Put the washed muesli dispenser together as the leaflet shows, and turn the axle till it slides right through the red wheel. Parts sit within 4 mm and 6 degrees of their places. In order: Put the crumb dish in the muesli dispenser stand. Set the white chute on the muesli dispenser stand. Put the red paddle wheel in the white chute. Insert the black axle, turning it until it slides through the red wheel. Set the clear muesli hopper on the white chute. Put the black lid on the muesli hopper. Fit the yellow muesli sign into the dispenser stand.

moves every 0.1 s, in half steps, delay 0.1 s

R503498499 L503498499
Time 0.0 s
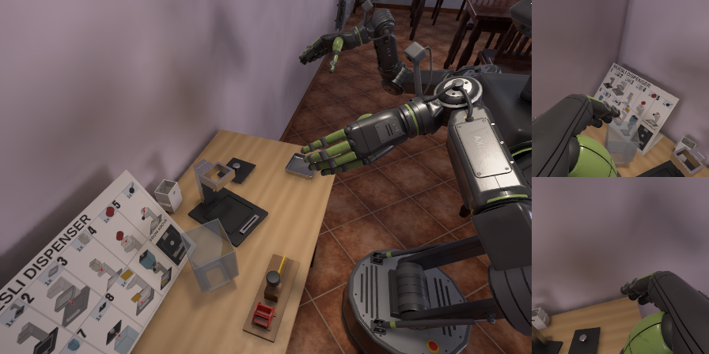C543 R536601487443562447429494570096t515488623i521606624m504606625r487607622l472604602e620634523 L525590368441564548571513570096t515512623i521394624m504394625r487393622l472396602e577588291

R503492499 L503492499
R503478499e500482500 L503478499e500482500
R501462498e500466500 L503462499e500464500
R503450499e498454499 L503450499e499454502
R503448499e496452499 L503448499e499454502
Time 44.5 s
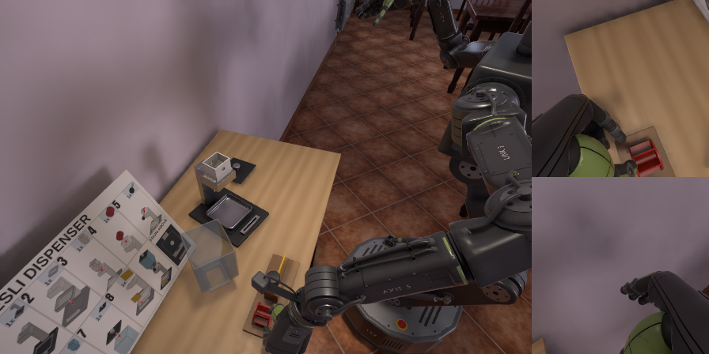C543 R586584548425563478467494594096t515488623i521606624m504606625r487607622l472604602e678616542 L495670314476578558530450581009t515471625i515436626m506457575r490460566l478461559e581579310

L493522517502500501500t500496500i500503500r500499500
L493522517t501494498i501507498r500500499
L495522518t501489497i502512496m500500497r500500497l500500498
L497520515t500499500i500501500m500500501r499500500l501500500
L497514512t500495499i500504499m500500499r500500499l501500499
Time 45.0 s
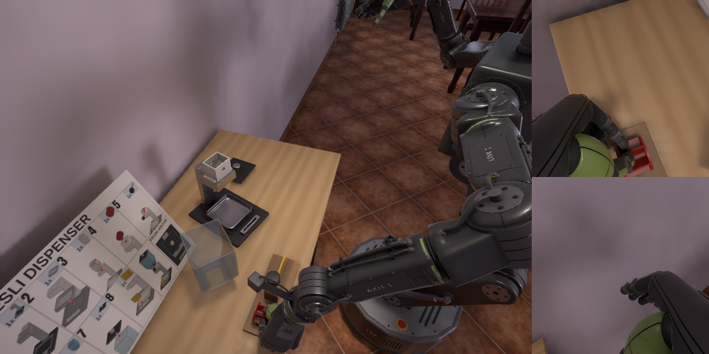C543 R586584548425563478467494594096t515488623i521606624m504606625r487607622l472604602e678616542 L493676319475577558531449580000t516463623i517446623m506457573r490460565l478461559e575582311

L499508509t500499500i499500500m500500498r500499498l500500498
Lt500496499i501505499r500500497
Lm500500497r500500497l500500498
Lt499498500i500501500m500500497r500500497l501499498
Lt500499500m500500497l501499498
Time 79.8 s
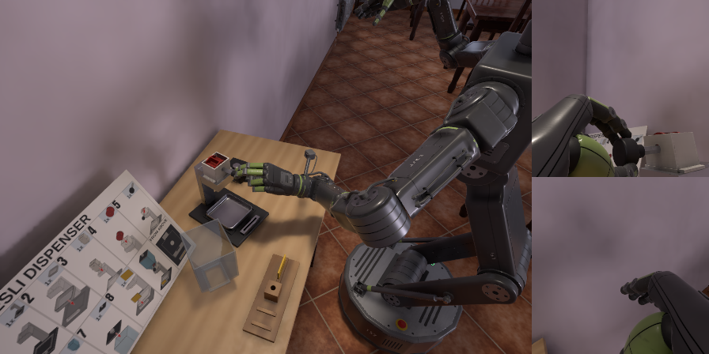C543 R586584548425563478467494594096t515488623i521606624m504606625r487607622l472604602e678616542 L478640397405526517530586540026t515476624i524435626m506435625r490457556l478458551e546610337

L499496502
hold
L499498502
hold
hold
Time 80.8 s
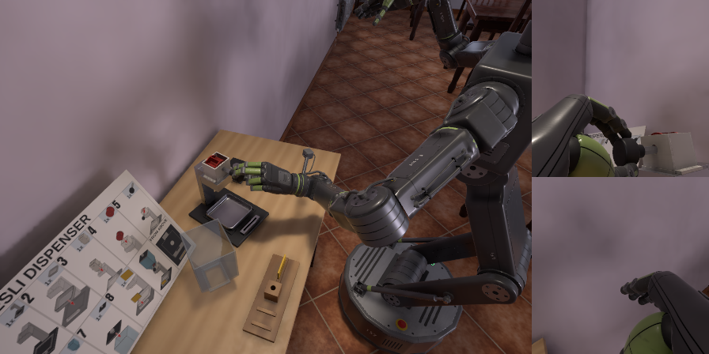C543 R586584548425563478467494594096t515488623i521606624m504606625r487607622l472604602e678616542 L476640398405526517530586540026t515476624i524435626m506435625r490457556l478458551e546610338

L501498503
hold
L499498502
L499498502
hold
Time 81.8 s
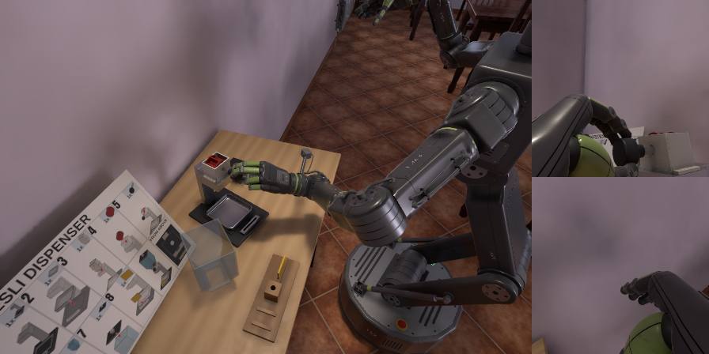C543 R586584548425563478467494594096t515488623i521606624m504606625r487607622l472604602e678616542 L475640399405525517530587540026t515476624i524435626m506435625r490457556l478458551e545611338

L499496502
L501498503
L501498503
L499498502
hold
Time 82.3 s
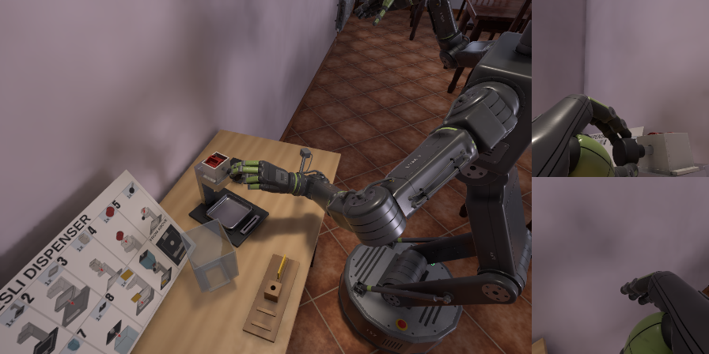C543 R586584548425563478467494594096t515488623i521606624m504606625r487607622l472604602e678616542 L475640399405525517530587540026t515476624i524435626m506435625r490457556l478458551e545611339

L499498502
L501496503502502501500
L501496503
L501498503
L501498503
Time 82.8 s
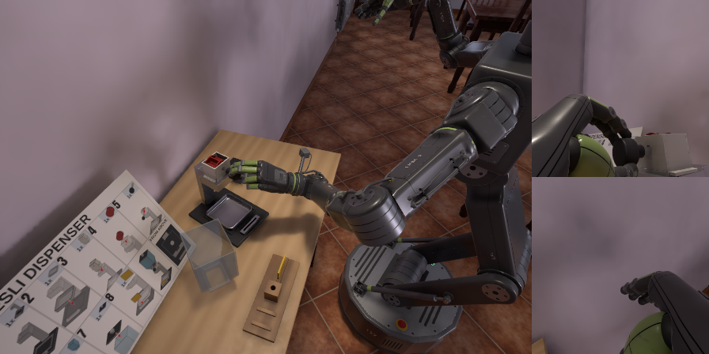C543 R586584548425563478467494594096t515488623i521606624m504606625r487607622l472604602e678616542 L474640400405524518530587540026t515476624i524435626m506435625r490457556l478458551e545611339

L499498502
L499496502
L501496503
L501496503
L499498502
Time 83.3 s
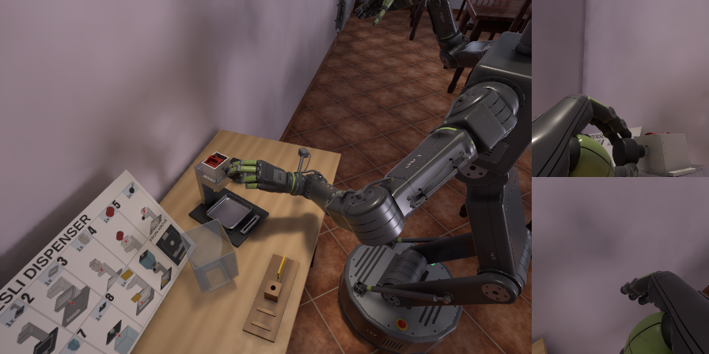C543 R586584548425563478467494594096t515488623i521606624m504606625r487607622l472604602e678616542 L473640400405525518530587540026t515476624i524435626m506435625r490457556l478458551e545612339

L499498502
L501496503
L501496503
hold
L499498502
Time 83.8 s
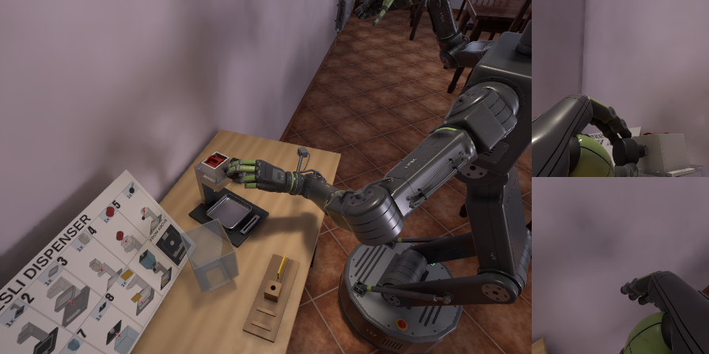C543 R586584548425563478467494594096t515488623i521606624m504606625r487607622l472604602e678616542 L473640400405525518530586540026t515476624i524435626m506435625r490457556l478458551e545612339

Lt505474491
L499496502498500499500
L501496503
hold
hold
L502498501498502503500
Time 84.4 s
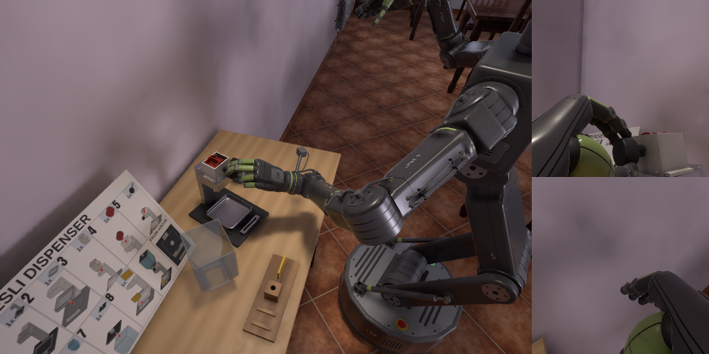C543 R586584548425563478467494594096t515488623i521606624m504606625r487607622l472604602e678616542 L472640401405525517530587540026t515476624i524435626m506435625r490457556l478458551e545612340

L503498502486502510500
L502500504477500516500
L502500504472500520500
L503500502471500521500
L503500502471500521500
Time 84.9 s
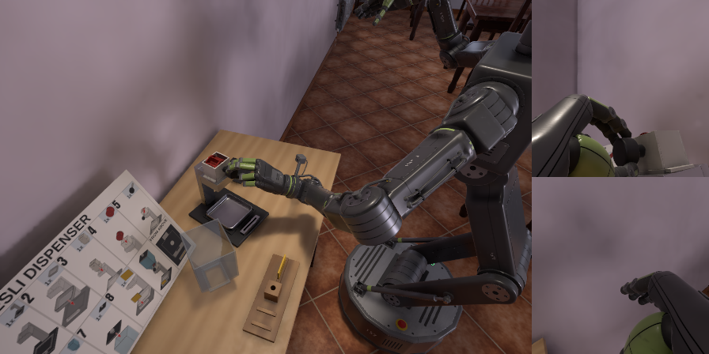C543 R586584548425563478467494594096t515488623i521606624m504606625r487607622l472604602e678616542 L472640401402516514519595524026t516476624i524435626m506435625r490457556l478458551e545614341

L503502502471500521500
L503502502469500520500
L502500501469500520500
L502502501472502520500
L502500501479502517500
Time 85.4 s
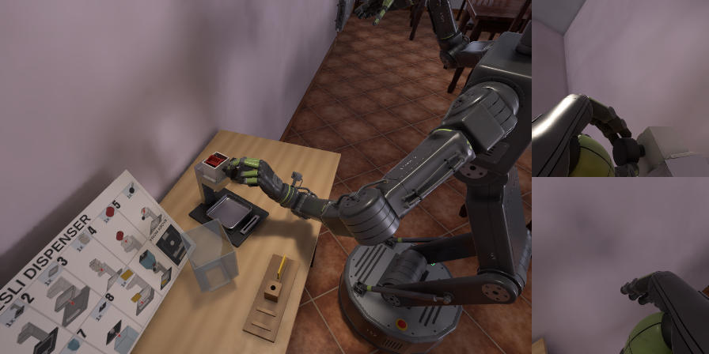C543 R586584548425563478467494594096t515488623i521606624m504606625r487607622l472604602e678616542 L472640401401500512500600496026t516476624i524435626m506435625r490457556l478458551e545616342

L501498503494500505500
L499496502505500496500
L501496503510500492500t503474492i497517494
L499496502510500492500
L499496502
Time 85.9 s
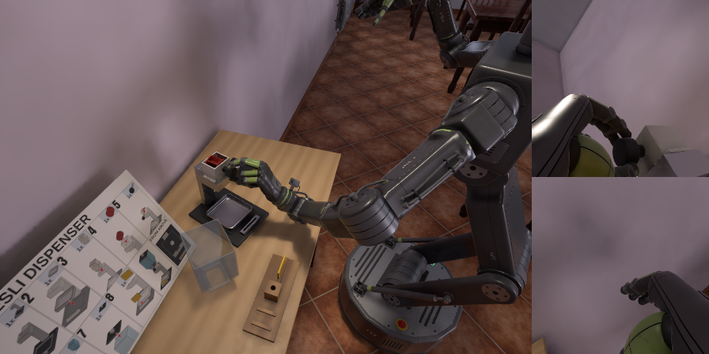C543 R586584548425563478467494594096t515488623i521606624m504606625r487607622l472604602e678616542 L471640402401499512498600494026t516476624i524435626m506435625r490457556l478458551e545616342

L499496502503500499500
hold
hold
Lt503476493i498515495m500509497
L502498501t501489498i499507498m500504499
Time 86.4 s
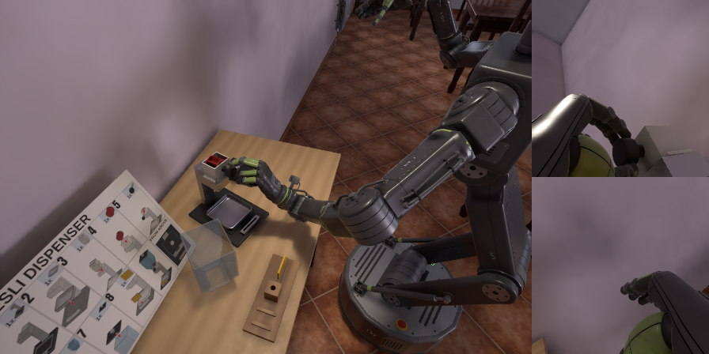C543 R586584548425563478467494594096t515488623i521606624m504606625r487607622l472604602e678616542 L471640402401500512499600496026t515476624i523435626m506435625r490457556l478458551e545616343

Lt500501500i500499500m500499500
Lt500502500i500497500m500497500
L503498499t501504500i500495500m500496500
L506496499t501510500i500486500m500487500r500501502l500501501
L519496494t501510500i500489500m500489500r500502506l501502505
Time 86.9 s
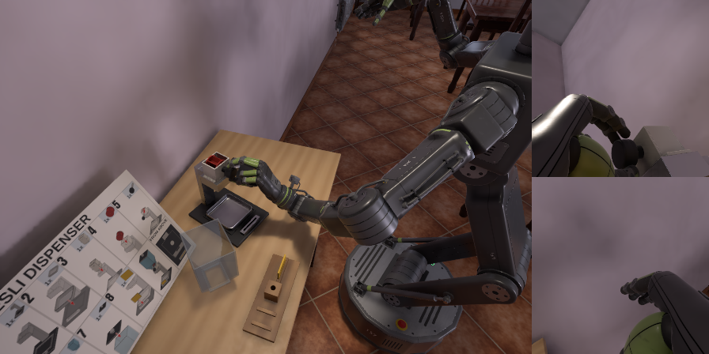C543 R586584549425563478467494594096t515488623i521606624m504606625r487607622l472604602e678616542 L471640402401500512499600496038t515482624i523428626m506429626r490457556l478459551e545616343

L531496487t500504500r500501504l501501504
L537496482500496493500i500499499r500503504l501501506
L536494479499490484500r500502504
L523494474498480474500t500498500l500501504
L504492469498472464500l500500502
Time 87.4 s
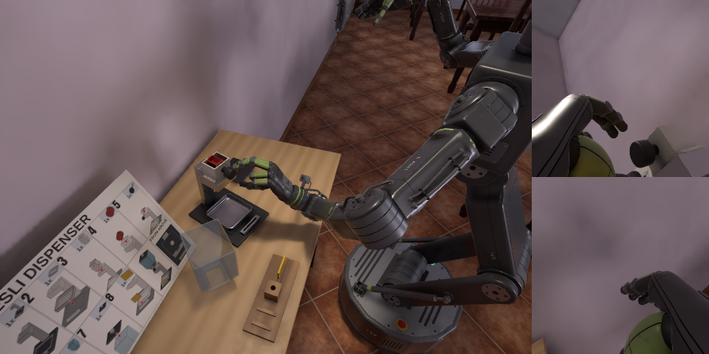C543 R586584548425563478467494594096t515488623i521606624m504606625r487607622l472604602e678616542 L479640397401511504511599496049t515485624i523421625m506421626r490461564l479461558e547611337

L495490465498470457500r500500502
L492488463498470457500
L491488460498472457500r500499501
L489490456498472457500r500499501
L487488452498470457500
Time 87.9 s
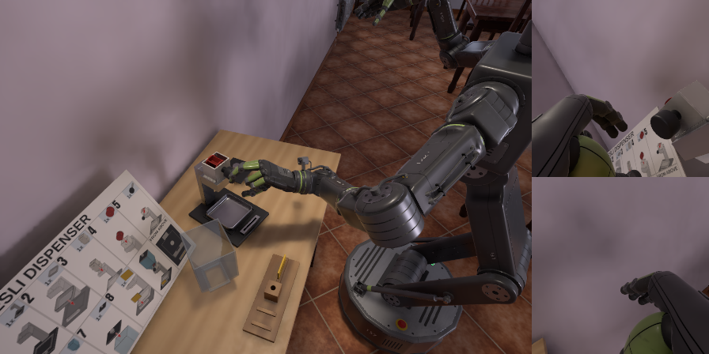C543 R586584548425563478467494594096t515488623i521606624m504606625r487607622l472604602e678616542 L477639385416549478550587502048t516485624i523421625m506421626r490460566l478461559e548600331

L487488452499470456500
L486490454499472456500
L484492453499472456500
L484492453499472456500
L487492455499472456500
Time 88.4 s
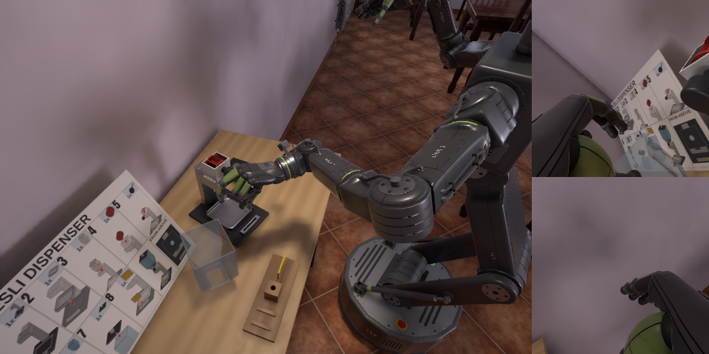C543 R586584548425563478467494594096t515488623i521606624m504606625r487607622l472604602e678616542 L473639372452578459579559519048t516485624i523421625m506421626r490460566l478461559e549594329

L488494460499472456500
L489498466499476458500
L495498479499486473500
L500498493500494490500
hold
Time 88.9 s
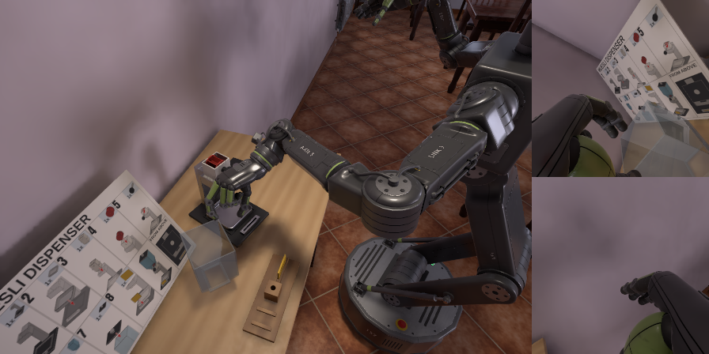C543 R586584548425563478467494594096t515488623i521606624m504606625r487607622l472604602e678616542 L472639364484587454588534533048t516485624i523421625m506421626r490460566l478461559e547595332

hold
L500508493t499494500i500506500m500507499
L499522484t499488500i500512500m500513499
L497526479m500512500
L497524479t500499500i500501500m500501500
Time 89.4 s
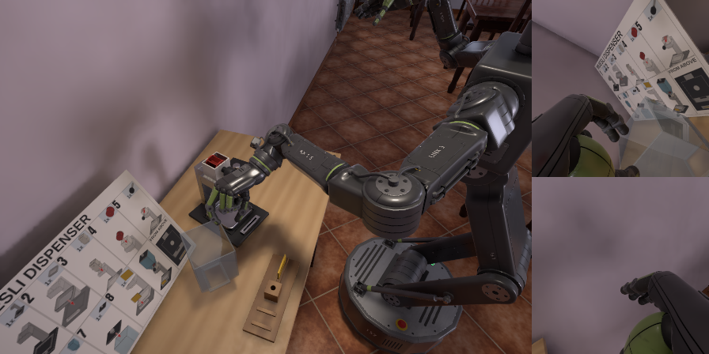C543 R586584548425563478467494594096t515488623i521606624m504606625r487607622l472604602e678616542 L471643362484587454588534533028t515475624i523431625m506432625r490460566l478461559e548595331

L500526483t501491498i500504499m500504499r500500498l501500499
L500528490t500497500i500504500m500503500r499500500l501500500
L501530496i500504500r500500501
L503530499t500502500i500499500m500499500r500500501l500500501
L504526501t501490497i500504499m500505498r500500499l500500499
